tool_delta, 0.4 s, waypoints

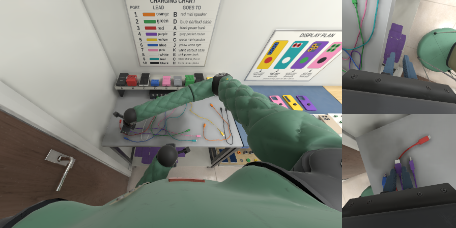R -308 717 378, -47 88 7, 13 -1 99, 15. L 15 705 210, 13 94 30, 6 30 -95, 21. Base. Head -9 54. Camera 1549, 0 82 58, 100 0 0

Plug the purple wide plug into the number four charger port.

R528504442500498501485 L500500500500500500500 B500500500
